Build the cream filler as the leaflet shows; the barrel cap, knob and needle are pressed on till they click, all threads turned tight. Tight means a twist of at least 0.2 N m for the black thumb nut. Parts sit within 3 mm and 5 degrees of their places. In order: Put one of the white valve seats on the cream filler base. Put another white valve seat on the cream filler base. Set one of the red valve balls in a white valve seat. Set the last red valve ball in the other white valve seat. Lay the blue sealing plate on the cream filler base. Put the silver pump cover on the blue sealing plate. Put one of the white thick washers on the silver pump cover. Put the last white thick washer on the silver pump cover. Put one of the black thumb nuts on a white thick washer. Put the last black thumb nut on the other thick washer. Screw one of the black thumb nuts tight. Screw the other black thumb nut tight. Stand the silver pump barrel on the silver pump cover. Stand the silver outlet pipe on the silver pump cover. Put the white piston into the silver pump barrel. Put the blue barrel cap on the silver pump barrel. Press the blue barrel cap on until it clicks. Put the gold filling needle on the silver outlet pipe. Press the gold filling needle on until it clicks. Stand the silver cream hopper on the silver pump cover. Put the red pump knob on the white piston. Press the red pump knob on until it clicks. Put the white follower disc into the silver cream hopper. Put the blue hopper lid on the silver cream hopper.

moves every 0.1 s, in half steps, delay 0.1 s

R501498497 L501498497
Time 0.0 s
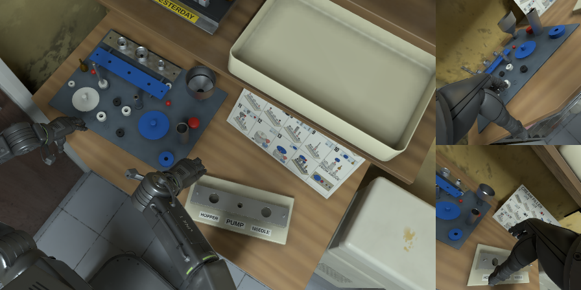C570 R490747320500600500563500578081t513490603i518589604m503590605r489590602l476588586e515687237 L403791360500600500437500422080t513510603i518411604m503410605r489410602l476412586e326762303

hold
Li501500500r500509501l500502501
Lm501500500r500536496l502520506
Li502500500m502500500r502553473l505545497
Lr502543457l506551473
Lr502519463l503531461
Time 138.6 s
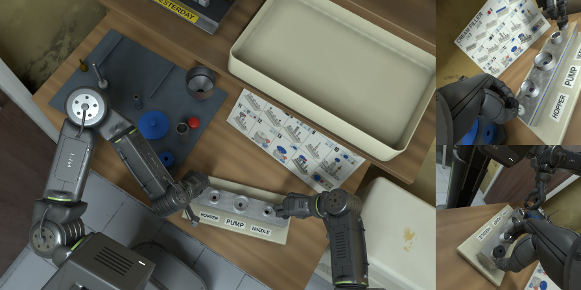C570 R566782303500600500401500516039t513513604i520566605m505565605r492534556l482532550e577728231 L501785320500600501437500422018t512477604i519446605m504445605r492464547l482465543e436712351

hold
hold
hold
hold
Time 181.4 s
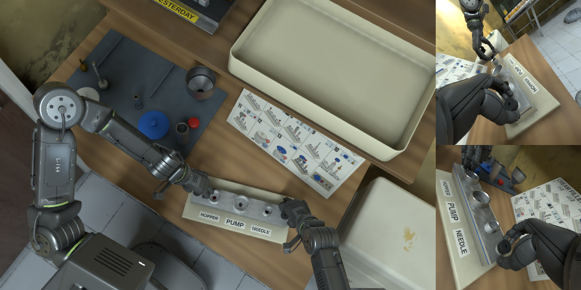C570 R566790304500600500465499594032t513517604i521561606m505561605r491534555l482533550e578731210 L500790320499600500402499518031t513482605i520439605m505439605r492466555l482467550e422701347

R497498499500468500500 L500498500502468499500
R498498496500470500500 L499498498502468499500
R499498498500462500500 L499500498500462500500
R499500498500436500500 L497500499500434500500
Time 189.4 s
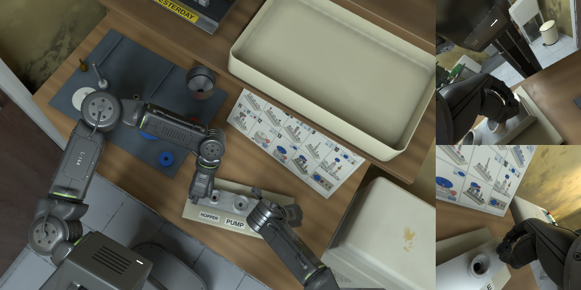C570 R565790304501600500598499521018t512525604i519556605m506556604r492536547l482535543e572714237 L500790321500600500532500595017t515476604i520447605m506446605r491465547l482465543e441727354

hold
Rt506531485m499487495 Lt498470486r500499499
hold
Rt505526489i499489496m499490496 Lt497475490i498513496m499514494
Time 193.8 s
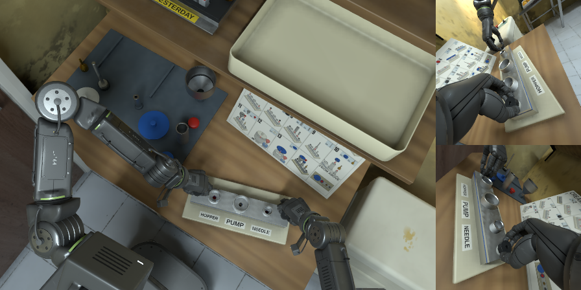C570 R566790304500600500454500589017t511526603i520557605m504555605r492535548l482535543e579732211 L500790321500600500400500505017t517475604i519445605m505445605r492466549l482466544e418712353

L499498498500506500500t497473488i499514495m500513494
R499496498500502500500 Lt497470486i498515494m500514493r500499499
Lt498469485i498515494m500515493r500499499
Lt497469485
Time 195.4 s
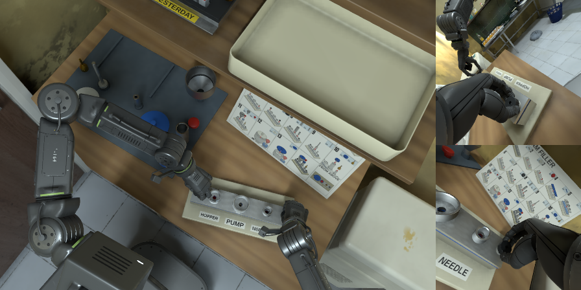C570 R566790304500600500536500593017t510526603i520556605m504555605r491535547l482535542e578729210 L500790321500600500419500559016t517475604i521446605m506445605r491464547l482465543e415724357

hold
hold
R502498499t511530485 Lt494469485
hold
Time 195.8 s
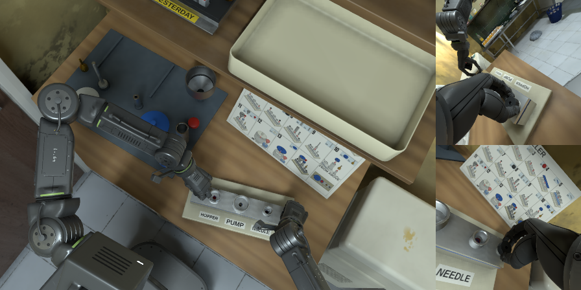C570 R566790304500600500548500588017t510526603i520555605m504555605r491536547l482535542e578729213 L500790321500600500419500559016t517475604i520446605m506445605r491464547l482465543e415724357

hold
hold
Lt493469485
Rt512531484i497485495
L501498497
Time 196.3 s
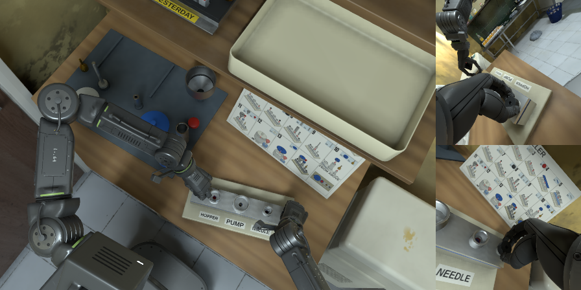C570 R566790304500600500548500588017t510526603i520556605m504555605r491536547l482535542e578729213 L500790321500600500419500559017t516475604i520446605m506445605r491464547l482465543e415724357

hold
Lt492469485
hold
hold
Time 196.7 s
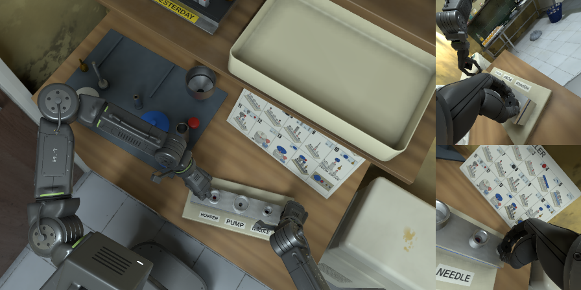C570 R566790304500600500548500588017t511526603i520556605m504555605r491536547l482535542e578729213 L500790321500600500419500559017t516475604i520446605m506445605r491464547l482465543e415724357

R503498501500512500500 L501498497500510500500
R501498502500526500500 L501498497500526500500
R500498500500562500500 L502498499501560502500
R500498500501590502500e495474577 L502498499500590500500
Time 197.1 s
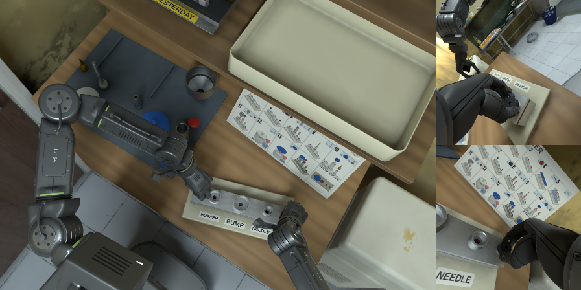C570 R566790304500600500559500581017t511526603i520556605m504555605r491536547l482535542e578729216 L500790321500600500427499569017t515475604i520447605m506445605r491464547l482465543e417727358

R500498500500588500500e491460582 L502498499499588498500
R501498502502564499500t512531484i498484494e487456566 L502498499499566498500t492469484
R502496499499536498500 L501498497499538498500
R504498498500518500500
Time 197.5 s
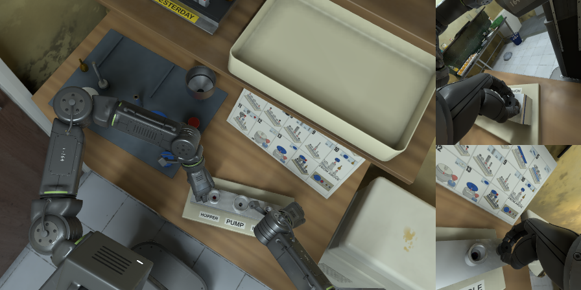C570 R565790304500600501586499552017t508525603i520555605m505555605r491536547l482535542e577723226 L500790321500600500460500592016t516475604i520446605m506446605r491464547l482465543e423733359

hold
R502498499t516532484
hold
hold
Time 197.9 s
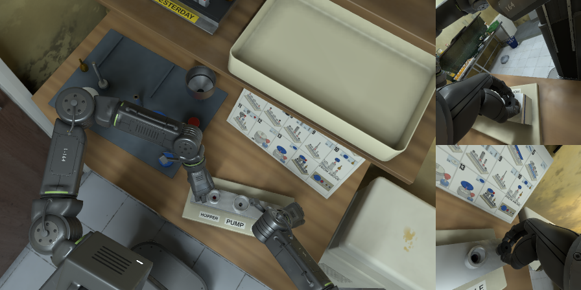C570 R565790304500600501587499549017t508525603i521554604m505555605r491536547l482535542e577722227 L500790321500600500462500592016t516475604i520446605m506446605r491464547l482465543e423733359

R502498499500504500500t510517494i498493498m500492497
Rt499500500i500499500m500499500e496486509
R502498499500494500500t500499500i500501500m500501500
R501498497498476501500t501499500i500502500m500502500
R500500496498440501500t502499500i500503500m500502500
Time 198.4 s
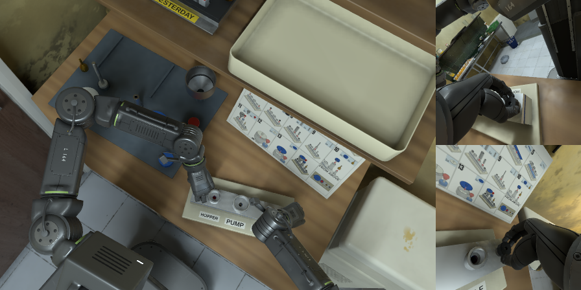C570 R566790304501600501586499550021t507522604i521555605m505556605r491536547l482535542e576721226 L500790321500600500462500593016t516475604i520446605m506445605r491464547l482465543e423733359

R500500496498404501500t501499500i500503500m500503500e512542415
R501500497500380500500t503494500i500505500m500504500r500499503l500499503
R503498496503370501500t503495501
R503498496503370501500t503497501i499502501r500498506l501498505
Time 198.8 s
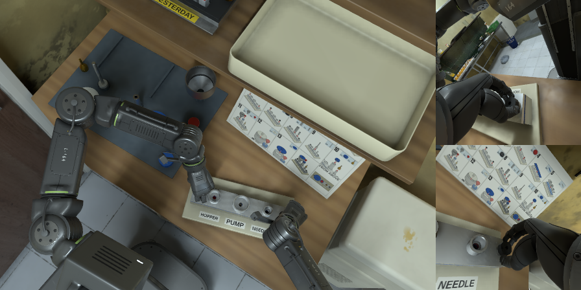C570 R566790304500600498549502587028t510519604i521560605m505560605r491535548l482535544e578727213 L500790321500600500462500593016t516475604i520446605m506446605r491464547l482465543e423733359

R504496498505372502500r500499503l500499502e502530470
R503496501505370502500t501500500l501498503 Lt490469484i499513495
R503496501505368502500t501500500r500500502
R501496502504366503500r500500503l501499502
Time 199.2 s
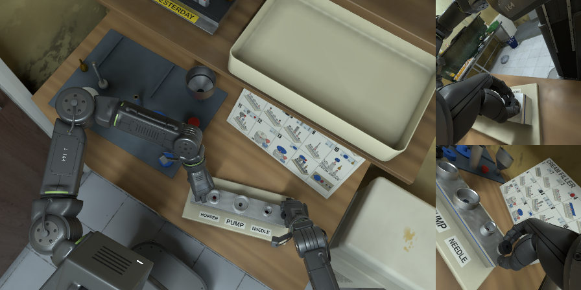C570 R566790304501600498477502597031t512517605i520561606m505561605r492534552l482533548e578732210 L500790321500600500462500593016t516475604i521447605m506446605r491464547l482465543e423733359

R498496501504366503500t501503500i500497500m501498500r500500503l500501502 Li498511496
R498496501504366503500t501508499i500495499m500496499r500500501l500501501
R496496502502368504500t502519495i499490497m500491497r500500498l500501499e497512606
R497498499502394504500t503526491i499486496m500488495l501500498
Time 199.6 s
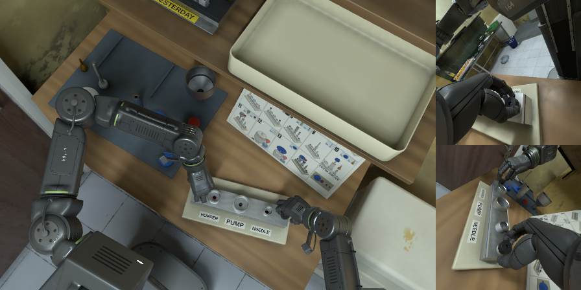C570 R566790304501600499416501555024t513522604i520559605m505559605r492534555l482533550e579736223 L500790321500600500462500593016t516475604i522447605m506445605r491464547l482465543e423733359

R497496499502430504500t503528487i498483495m500486494r500500498l501500498
R498496496501470502500r500500498l501500498e494486532
R498496496500504500500t499529487i498484495m500486495r500500498l500500498
R498496496499536498500r500500498l500500498
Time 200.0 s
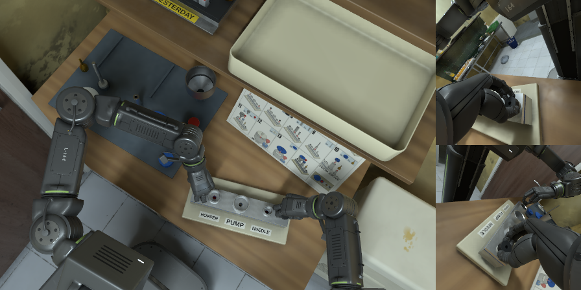C570 R566790304499600500402499519017t517526603i520556605m505556604r492534552l483533547e578735230 L500790321500600500462500593016t516475604i522447605m506445605r491464547l482465543e423733359

R498498496499564498500t498529486r500500498l500500498
R500498496500582500500
R500498496502590499500t499524490i498489497m499488495r500500498l500501498
R499498498502590499500t501520492i498491497m499489495r500501498
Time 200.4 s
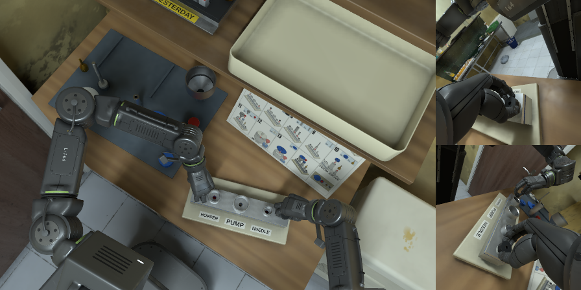C570 R566790304500600499415500552018t511526604i521555605m506557605r492534550l482533545e579734220 L500790321500600500462500593016t516475604i522447605m506446605r491464547l482465543e423733359

R499498498502588499500t504522491i497490497m499487495
R501496502503574501500t508524489i497488496m500485493r500501499l500501499e496484457
R501496502503554501500t511527487i497487495m500484493
R500496500503532501500t512529486i497485495m499484493r500501499
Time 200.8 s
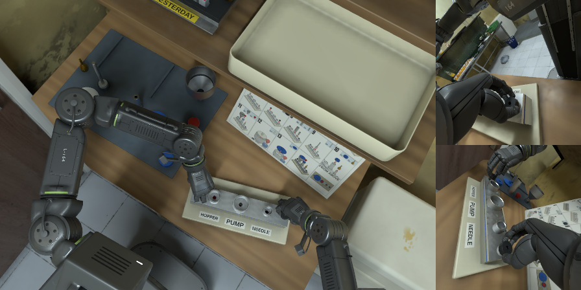C570 R566790304500600500444500583016t506527603i521555605m505556605r492535548l482534543e579733213 L500790321500600500462500592016t516475604i522447605m506445605r491464547l482465543e423733359

Rt513529486
Rt515529486
hold
Rt516529485r499501499
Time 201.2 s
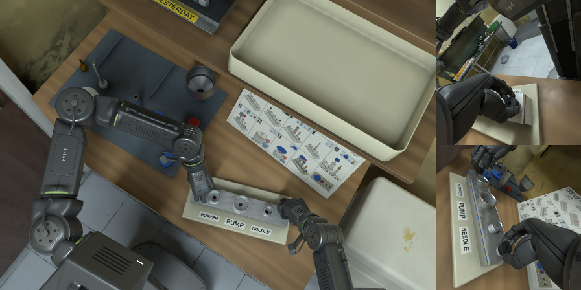C570 R566790304499600501456499590015t505527603i522554605m505556604r491536547l482535543e578731211 L500790321500600500462500593016t516475604i522447605m506445605r491464547l482465543e423733359

Rt517530485
Rt510517494i497492497m500491496 Lt491467483i497512496
Rt501502500i500499500m500499500r501499500
R502498499500500500500t508511498i498495499m500496499r500498508l501498507 Lm499516493
Rt510526491i497488496m500489496r500498506l501498505
R501498497500504500500t512537481i496482493m499483492r500500502l500500502 L504498498500506500500
R499498498500514500500r500500498l500500498 L504498498500516500500
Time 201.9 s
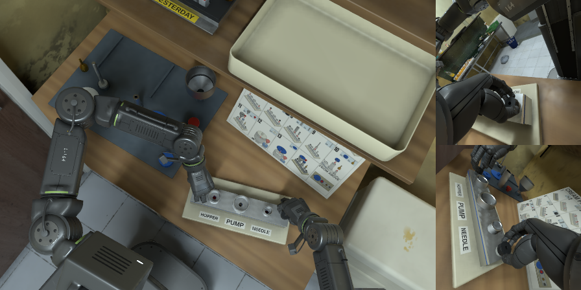C570 R566790304499600501455499590016t505527603i521554605m505556605r492534553l482533548e578732211 L500790321500600500462500593016t516475604i521447605m505445605r491464547l482465543e423733359

R499498498499536498500i496481492m499483492 L504498498500530500500
R499498498499564498500t512534482r500500498l500501498 L504498498502550499500
R499498498500578500500r500500498l501501498e496488488 L504498498502558499500
R497498499502568499500 L503498496500552500500
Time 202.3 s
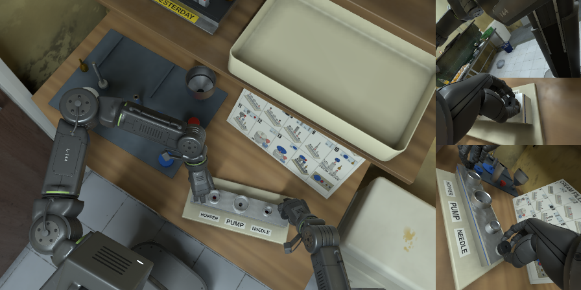C570 R566790304500600500477500597011t503530602i524553605m503554604r492534550l482534545e578730209 L500790321500600500479500598016t517475604i521446605m505446605r491464547l482465543e428735358

R500496500503546501500t515530484m501485493r500501498l500501498 L503498496500538500500
Rt517528487i493484494m501486494 L503498496500524500500
R502496499500510500500t518526488i493486495 Lt489467483i497514495m500516492
Rt515526489i494487496r500501499 L501498497
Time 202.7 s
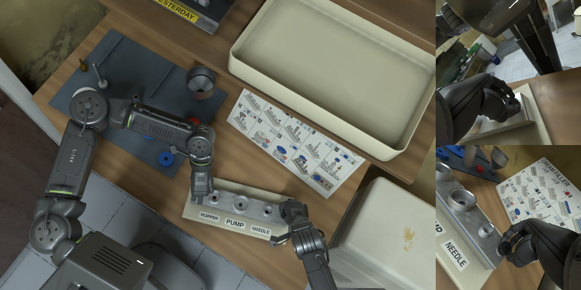C570 R566790304500600501502499600009t500532601i524551605m504554604r492535548l482535543e578729208 L500790321501600500498500600015t519474604i521446605m504446605r491464547l482465543e431736358

Rt515524491i495487496m501487495
Rt515522493i495488496m501489496
Rt515520494i496489496 Lt494473487i498512496m500513493
Rt514513496i496493497m500493497r500500501l500500501 Lt495489497i499505499m501505498
Rt513499501i497501499m501500499r500499503l500499503 Lt500501500i500499500m500499500
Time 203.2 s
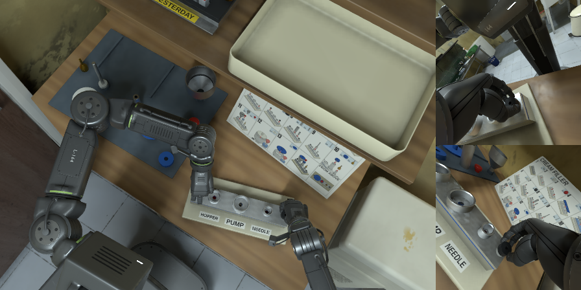C570 R566790304500600501503499600009t499531602i524552605m505555605r492536547l482535543e578729208 L500790321501600500499500600015t520474604i520446605m504447605r491464547l482465543e432736358

Rt511488502i496508500m501506500r500498507l501498506 Lt499501500i500499500m500498500
Rt512486502i496509500m501507500r500499505l500499504 Lt498502500i500498500m500497500
Rt512487501i498507500m500506501 Lt497502500i500498500m500497500
Rt506494500i500503500r500500502l500500501 Lt496505500i500495500m500495501r500500501l500500501
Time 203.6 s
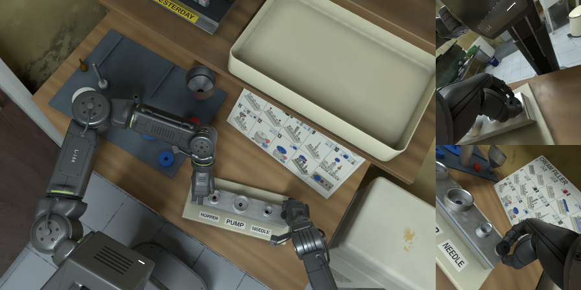C570 R566790304500600501503499600029t510519604i520560605m505561605r492534553l482533548e578729208 L501790321500600500500500600021t522477604i521443605m504444605r491464547l482465543e432736358

Rt501499500l500500501 Lt493507500m501495501r500501503
Ri500499500l500500501 Lt492506500l500502504
Rr500500501l500500501 Lt495503500m501498500r500501505l500501503
Rl501499501 Lt498500501l501502503
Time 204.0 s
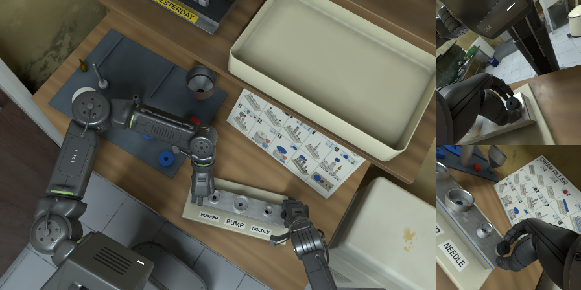C570 R566790304500600501503499600033t513516604i520562605m505562605r492534555l482533549e578729208 L501790321500600500501500600032t514484604i521439605m505439606r491465550l481466546e432736358

Li499500500r500500503l501501503
Lt500499500
Lr500500502
Ll500500501
hold
Lr500501501
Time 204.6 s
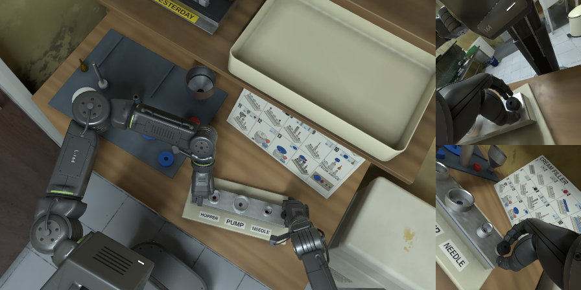C570 R566790304500600501503499600033t513516604i520562605m505562605r492534555l482533550e578729208 L501790321500600500501500600032t513483604i520439605m505438605r491466555l482468550e432736358

hold
hold
R496500500
L496500500
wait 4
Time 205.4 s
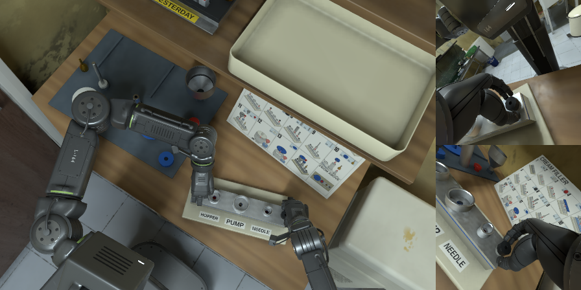C570 R566790304500600501503499600033t513516604i520562605m505562605r492534555l482533550e578729208 L500790321500600500501500600032t513483604i520439605m505438605r491466555l482468550e432736358

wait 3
R496478497 L496474502500498500500e501474497
R497456495 L495450512500492500500t500502500i500498500m500498500e491450496
R502434474500496500500 L489444535500480500500e470448498
R509424452500492500500 L481454562500466500500t500502500i500497500m500498500
R515422433500488500500 L475466581500456500500t500503500i500497500m500497500
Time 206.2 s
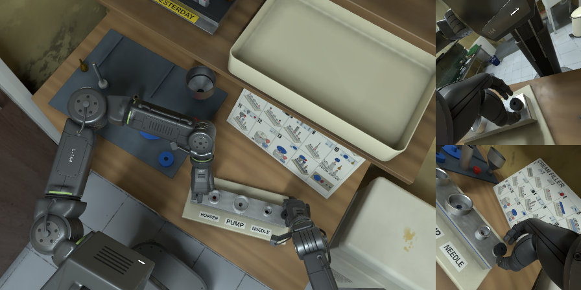C570 R566783302500600501502499600033t513517604i520562605m505562605r492534555l482532550e577728204 L500783324500600500494500600035t513484604i520437605m505437605r491466555l482468550e427729358

R516428428500486500500 L472472589500452500500
R514440436 L471476590501452502500t500503500i500497500m500497500
R510456450498492501500 L472476592501452502500
R505472470 L472478592503452501500t500504500i500497500m500497500e446492497
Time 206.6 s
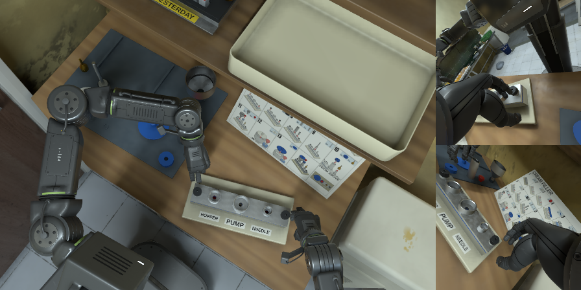C570 R569772291500600501496499600033t513517604i520562605m505562605r492534555l482532550e574731192 L496779339500600500467500595041t513487604i520433605m505433605r491466555l482468550e416729358

L474480593502450499500t500502500e450492495
L474482593502450499500t500504500i500496500m500496500e456490494
L472484594500450500500t500502500i500498500m500498500
L470484593500452500500t500503500i500497500m500497500
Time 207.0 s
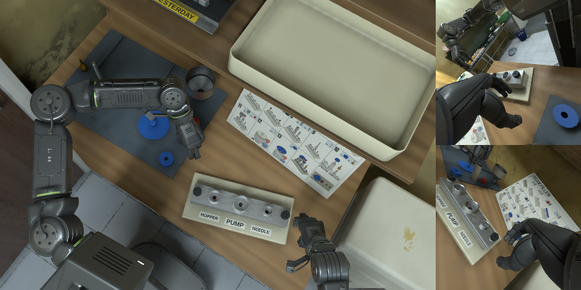C570 R570770289500600500494500600033t513517604i520562605m505562605r492534555l482532550e573732191 L492776354500600500442500581048t513491604i520430606m505430605r491466555l482468550e408727357

L470490586500454500500
L477510564502466499500
L486530537502480499500
L492530515
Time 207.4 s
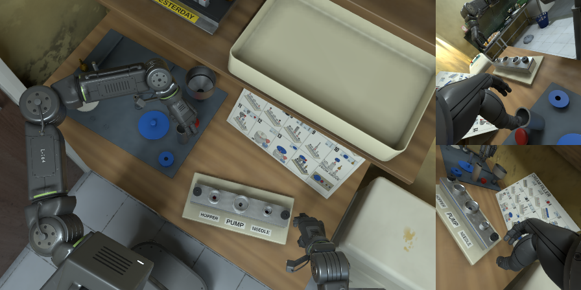C570 R570769289500600500494500600033t513517604i520562605m505562605r492534555l482532550e574732191 L488775367500600499425500566052t513493604i520428606m505428605r491466555l482468550e404728357

L497518504501496502500
hold
hold
hold
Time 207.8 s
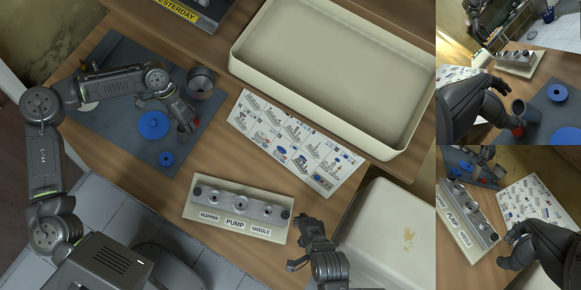C570 R570770289500600500494500600033t513517604i520562605m505562605r492534555l482532550e573732191 L487779369500600500422500563052t513493604i520428606m505428605r491466555l482468550e403730357

hold
hold
L498516501501500497500i500501500m500501500
L499534503t500499500i500502500m500502500
L499546503t500494500e504514503
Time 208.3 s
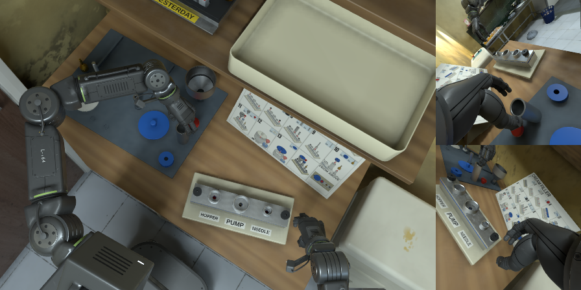C570 R570770289500600500494500600033t513517604i520562605m505562605r492534555l482532550e573732191 L487781369500600500422500563052t513493604i520429605m505429605r491466555l482468550e403731357

L498546501t500497500m500502500
L497532499t500493500i500506500m500507500
Lt500490500i500512500m500512500
Lt500497500i500501500m500502500
